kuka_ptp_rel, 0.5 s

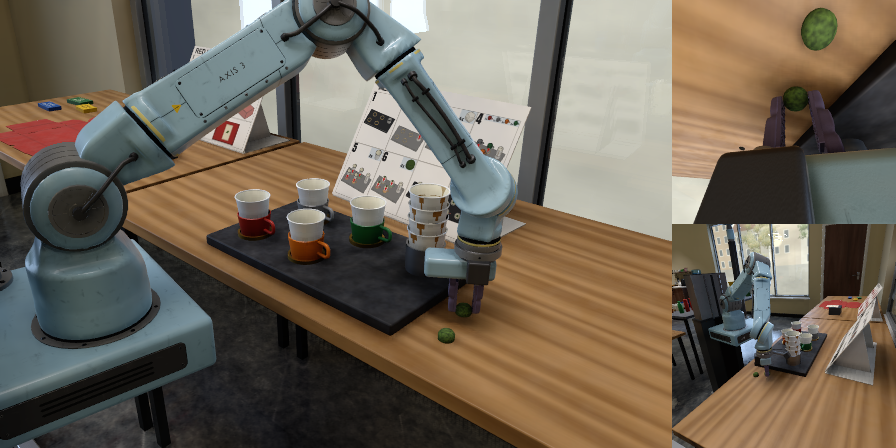R joints 9 56 -27 95 25 45 69, 556 -244 12, 0 0 -100, -70 71 0, 24. Torso joints 528. Base. Camera -80 -750 505, 54 74 -41, 80 -59 -1

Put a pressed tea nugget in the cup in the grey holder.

PTP_REL {A1 -7.85, A2 -11.02, A3 -5.22, A4 6.05, A5 -6.18, A6 6.41, A7 3.58}
GRIP(18.6)
